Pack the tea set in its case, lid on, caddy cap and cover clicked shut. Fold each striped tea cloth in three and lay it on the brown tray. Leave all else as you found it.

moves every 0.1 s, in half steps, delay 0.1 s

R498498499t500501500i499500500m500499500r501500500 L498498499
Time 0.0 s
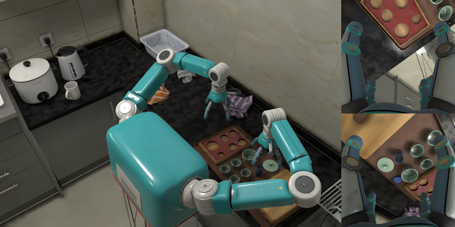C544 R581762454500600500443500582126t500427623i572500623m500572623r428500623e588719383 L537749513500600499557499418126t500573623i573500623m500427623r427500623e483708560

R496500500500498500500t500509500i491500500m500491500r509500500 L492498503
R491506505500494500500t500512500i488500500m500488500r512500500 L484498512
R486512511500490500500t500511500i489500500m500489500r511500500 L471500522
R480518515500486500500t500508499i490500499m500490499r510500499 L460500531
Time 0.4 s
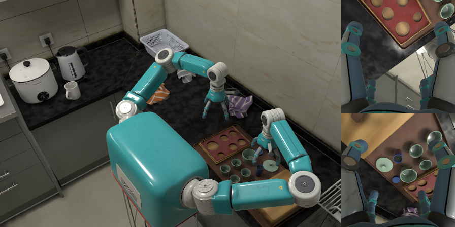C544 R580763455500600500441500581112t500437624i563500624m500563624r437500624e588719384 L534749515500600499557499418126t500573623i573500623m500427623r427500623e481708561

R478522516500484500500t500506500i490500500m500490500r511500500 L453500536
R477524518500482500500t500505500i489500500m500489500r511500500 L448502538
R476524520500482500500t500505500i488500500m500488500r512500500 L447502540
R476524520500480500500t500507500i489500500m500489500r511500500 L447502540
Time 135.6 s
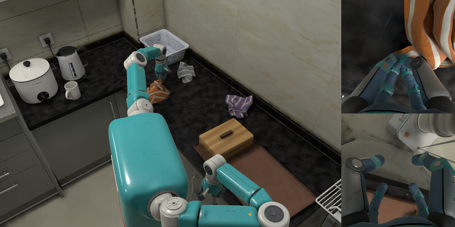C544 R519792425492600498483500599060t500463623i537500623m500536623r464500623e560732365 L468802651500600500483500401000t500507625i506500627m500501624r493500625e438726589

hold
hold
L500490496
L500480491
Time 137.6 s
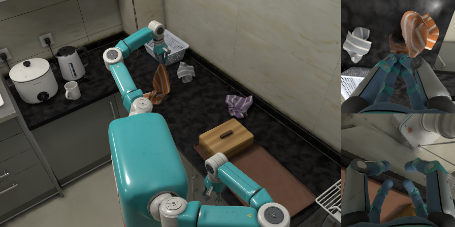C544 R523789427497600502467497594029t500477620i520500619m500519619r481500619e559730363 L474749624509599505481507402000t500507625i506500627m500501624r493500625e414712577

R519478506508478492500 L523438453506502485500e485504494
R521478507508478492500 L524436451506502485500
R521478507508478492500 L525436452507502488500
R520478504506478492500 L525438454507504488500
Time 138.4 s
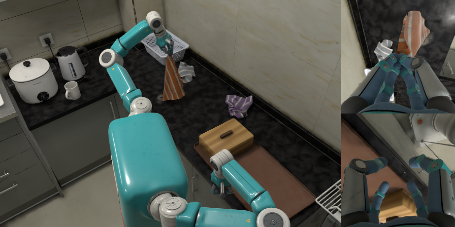C544 R533780429506599513437494577049t500469623i531500623m500531623r469500623e557726357 L485722603530594515480521404000t500507625i506500627m500501624r493500625e412711575

R522480505507478490500 L528442451506504485500
R519480506508478491500 L528444451506504487500
R517482505508478491500 L529448449505502489500
R517482505508478491500 L532454446503502488500
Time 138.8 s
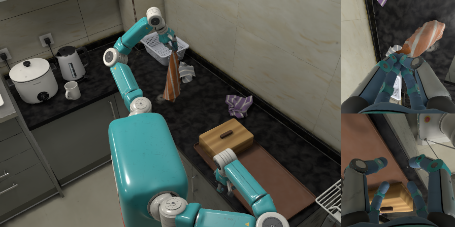C544 R537776431510597520424495565049t500469623i531500623m500531623r469500623e556725353 L492710593539590518481527406000t500507625i506500627m500501624r493500625e417711578

R517484505507480490500 L535460445501502487500
R517484505507480488500 L536466444500502489500
R515486506509480489500 L537472440500502489500
R513486506509480489500 L540476439500502491500
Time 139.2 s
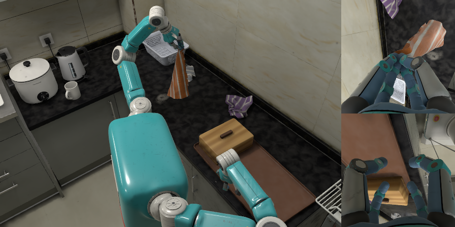C544 R541773432515595527415498552049t500469623i531500623m500531623r469500623e555725350 L500702580547586518482530406000t500507625i506500627m500501624r493500625e427710582

R514488504510480487500 L543480438498502490500
R513488506510480487500 L545484437498502490500e559490506
R513488506508480486500 L544486434497502492500
R513490506511482485500 L544488434495502491500
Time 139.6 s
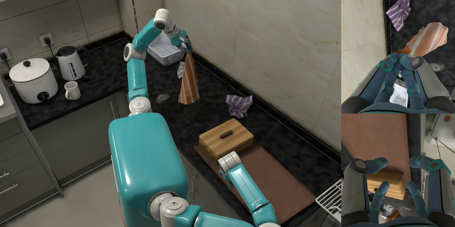C544 R545771434519591536408504538049t500469623i531500623m500531623r469500623e553726345 L509698566553583517483530406000t500507625i506500627m500501624r493500625e441709584

R513492506511482485500 L546490435495502491500e553486495
R513490506510480487500 L544490434497502492500e542476488
R511488505510480487500 L544488434497502492500e541474485
R514488504510482487500 L544488434495502491500e548478484
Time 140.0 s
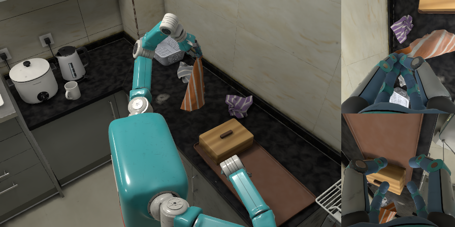C544 R548769435522586546404511525049t500469623i531500623m500531623r469500623e551727341 L519696552558580514483528406000t500507625i506500627m500501624r493500625e453705582

R513490506510482487500 L544490434495502491500e551480483
R513490506511480485500 L546490435495504491500e544476480
R513488506509480484500 L544488434495504491500e541474476
R513490506508482486500 L544488434497502492500
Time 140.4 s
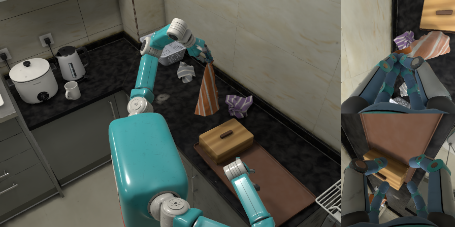C544 R551767437523580555403521512049t500469623i531500623m500531623r469500623e549729337 L530694537563577509483526405000t500507625i506500627m500501624r493500625e463700578

R513490506510482487500 L546490435497502492500
R514490504510480487500 L546490435495502491500
R514490504511480485500 L544488434495502491500
R513488506511482485500 L542488433497502492500
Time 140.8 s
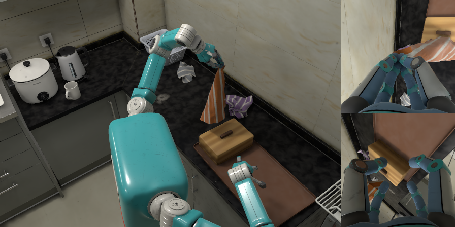C544 R554765438523573564405530499049t500469623i531500623m500531623r468500623e546730333 L540693522567574506483524404000t500507625i506500627m500501624r493500625e475696572

R513488506510482487500 L544490434497502492500
R513490506510482487500 L543490436496502489500
R511492505510482487500 L539490441495502491500
R509492504507484488500 L537490446497502492500t500476484i466500473m500526477r530500476
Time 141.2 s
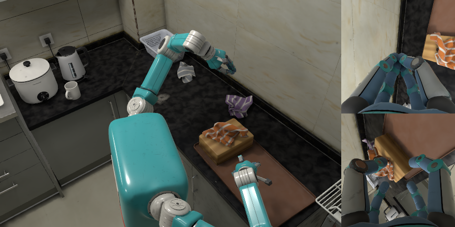C544 R557763440520566572409540489049t500469623i531500623m500531623r468500623e544732330 L550691508572569503483522404000t500507625i506500627m500501624r494500625e486693563

R509492504507486490500 L532492451499502493500i468500472m500523476
R509492504507488490500 L528492456498502495500i468500472
R507492503506490492500 L525492463498500495500t500477484i469500473m500522478r530500476
R505492502505490493500 L521494468498500495500t500480486i472500477m500520482r527500479
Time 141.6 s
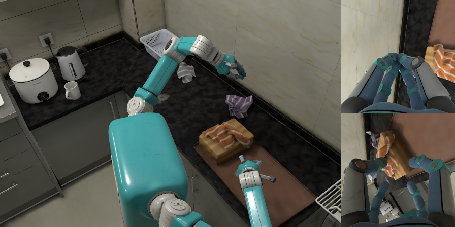C544 R560762441517561577414548482049t500469623i531500623m500531623r468500623e543733328 L557689497575567501483521404000t500507625i507500626m500500622r493500625e493691555

R505494502504492495500 L517494472497502497500t500483488i476500482m500517486r523500483
R504494502504494495500 L514494478t500486490i479500485m500514489r520500486
Re498494499 L506496487499500497500t500490493i484500490m500509493r515500490
L500496496t500495497i492500495m500501498r507500496
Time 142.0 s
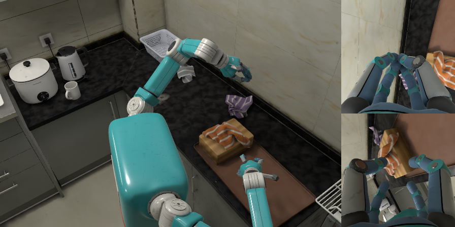C544 R561761441515558580417552478049t500469623i531500623m500531623r468500623e543734327 L561689492576565500483520403000t500507624i507500625m500499622r493500624e496690550

Lt500496497i493500495r506500496
Li492500495
L498498499i492500496r507500496
R498498499500498500500 L499498497
R499496502501498498500 L501496494m500502499
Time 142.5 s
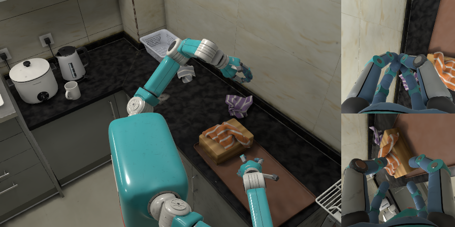C544 R561761441515558580417552478049t500469623i531500623m500531623r468500623e543733327 L561689492576565500483520403000t500508623i509500625m500498621r491500624e496690550

R502496501501498498500 L504496491i492500496
Lr507500497
hold
Lr506500497
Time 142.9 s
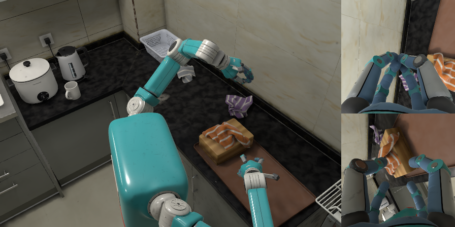C544 R561761441514557581418553477049t500469623i531500623m500531623r468500623e543733327 L562689491576565500483520403000t500508623i509500625m500498621r491500624e497690549

Lt500496498i493500496
L498498499t500497498i494500496m500500499r505500497
L496504500497496501500t500506500i503500499m500491501r496500499
L496510500497492503500t500518500i517500500m500478502r483500500
L496516500493486506500t500524500i523500500m500472502r476500500
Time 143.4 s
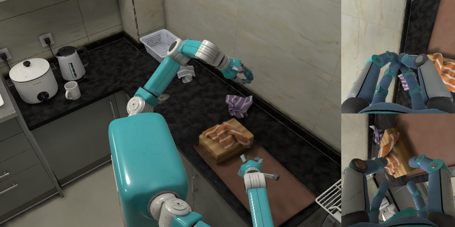C544 R561761441515557581418552477049t500469623i531500623m500531623r468500623e543733327 L562690491576565501485519403003t500510623i510500624m500495621r489500624e497690549

L494522499492482509500i520500500r480500500
L491528500491478511500t500509500i511500500r489500500e501498494
L488532501489476510500t500502500i504500499m500495500
L488532501487474510500t500499500m500499500r500500499
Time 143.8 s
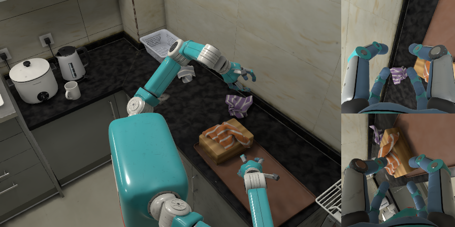C544 R561761441514557581418552477049t500469623i531500623m500531623r468500623e543734327 L560696491571570507499512401048t500532623i530500624m500470623r469500624e498690548

L491534500488474512500i500500499
L491536500487474514500i499500500e501494492
L491534500488474512500t500499500m500501500r501500500e496490494
L490532502488474512500t500499500e500496496
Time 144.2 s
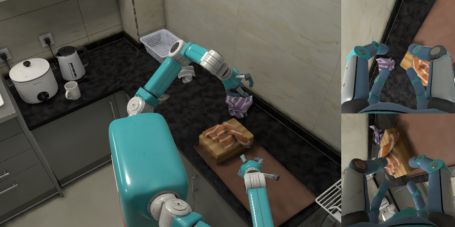C544 R561761441515557581418552477049t500469623i531500623m500531623r468500623e543734327 L559704492562578513518503402048t500531623i530500623m500470623r470500623e499690546

L490534502488474512500t500499500e504502495
L491534500488474512500t500499500r501500500e502498496
L491534500488474512500t500499500i499500500m500501501r501500500e498494495
L491534500486474511500
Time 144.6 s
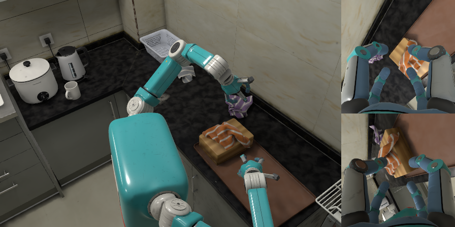C544 R561761441515557581418552477049t500469623i531500623m500531623r468500623e543734327 L557712492551584517537497407046t500529623i530500624m500471623r470500623e499689545

L490534502486474511500
L492534503488474512500
L490534502488474512500
L490534502488472512500
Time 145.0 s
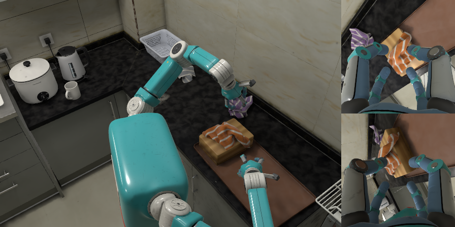C544 R561761441514557581418552477049t500469623i531500623m500531623r468500623e543734327 L555720493539590518555493417044t500529623i529500623m500471624r471500623e500690545

L492536503488472512500
L492534503488474512500
L490534502488474512500
L490534502486474511500
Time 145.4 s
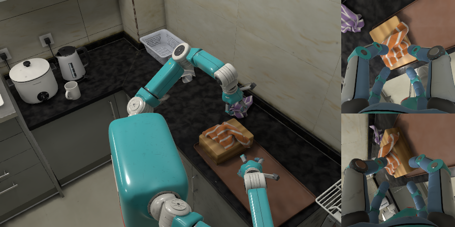C544 R561761441515557581418552477049t500469623i531500623m500531623r468500623e543734327 L553729493526595516572492431044t500529623i529500623m500471624r471500623e503693546

L491534500486474511500
L490536502488474512500
L490534502488474512500
L492534503488474512500
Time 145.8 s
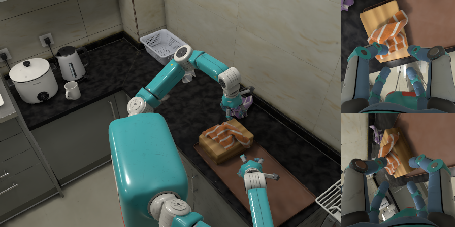C544 R561761441515557581418552477049t500469623i531500623m500531623r468500623e543734327 L551737494514598511585493448044t500529623i529500623m500471624r471500623e504697548

L492536503488474512500
L492538503489476510500
L490540502490478509500
L490546502492482508500
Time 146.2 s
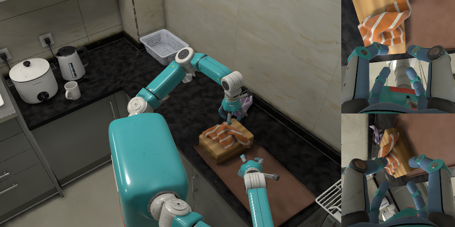C544 R561761441515557581418552477049t500469623i531500623m500531623r468500623e543734327 L549746494504600504594497465044t500529623i529500623m500471624r471500623e506702550

L493554501493488506500e503522514
L493560501496492505500
L493560501
L496556500e511538509
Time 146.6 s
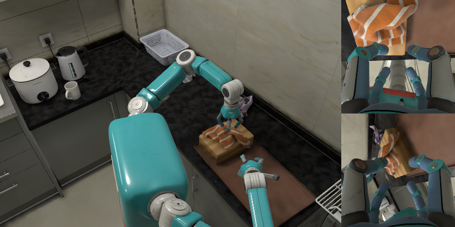C544 R561761441515557581418552477049t500469623i531500623m500531623r468500623e543734327 L548759495499600500597501474044t500529623i529500623m500471624r471500623e506707554

L496548498
L496540498
L496532498
L496524500
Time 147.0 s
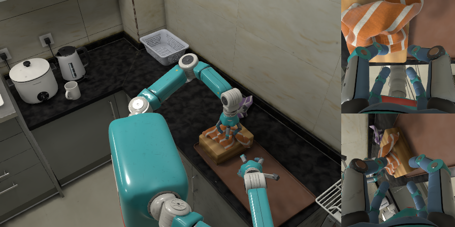C544 R561761441514557581418552477049t500469623i531500623m500531623r468500623e543734327 L547769495500600500597500474044t500529623i529500623m500471624r471500623e508714555

L497516501
hold
hold
L498504499
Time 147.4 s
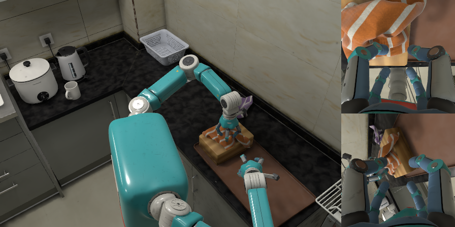C544 R561761441514557581418552477049t500469623i531500623m500531623r468500623e543734327 L547773495500600500596500474044t500529623i529500623m500471624r471500623e508716556

L498512499
L498520499
L498524499
L499526497
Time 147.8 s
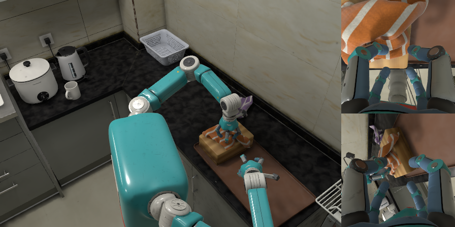C544 R561761441515557581418552477049t500469623i531500623m500531623r468500623e543734327 L547776495500600500597501474044t500529623i529500623m500471624r471500623e509717556

L499526497
L498526499
L498526499
L498524499
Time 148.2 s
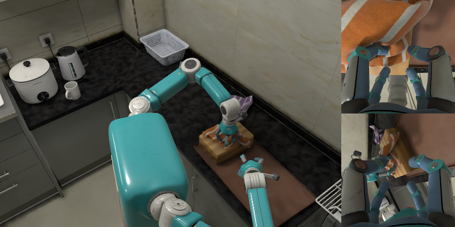C544 R561761441515557581418552477049t500469623i531500623m500531623r468500623e543734327 L547783494500600500596501474044t500529623i529500623m500471624r471500623e510721556

L498522499
L498516499
L498512499
L498510499
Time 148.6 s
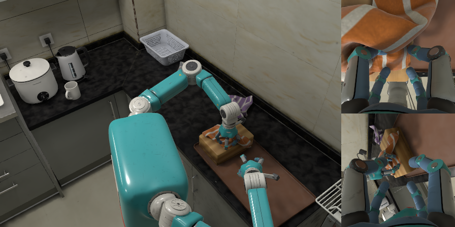C544 R561761441515557581418552477049t500469623i531500623m500531623r468500623e543734327 L547787494500600500596500474044t500529623i529500623m500471624r471500623e511724556

L498506499
L498502499
Lm500499500
Li500500499
hold
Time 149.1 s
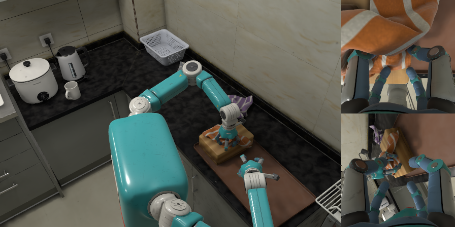C544 R561761441515557581418552477049t500469623i531500623m500531623r468500623e543734327 L547789494500600500597501474044t500529623i529500623m500472623r471500623e511725556

hold
Lt500495500i496500500m500504500r505500500
Lm500505500
L500500500t500495500r505500500
Lt500495500i496500500m500505500r505500500
Lt500495500i496500500m500505500r505500500
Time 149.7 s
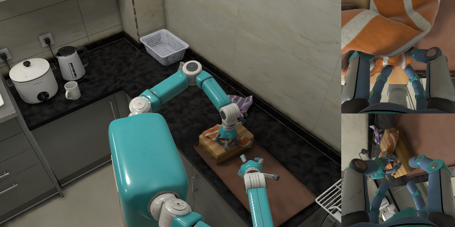C544 R561761441515557581418552477049t500469623i531500623m500531623r468500623e543734327 L547789494500600500597501474035t500524623i525500623m500475623r475500623e511725556

Lt500495500i496500500m500505500r505500500
Lt500495500i496500500m500505500r505500500
Lt500495500i496500500m500505500r506500500
Lt500495500i496500500m500505500r506500500
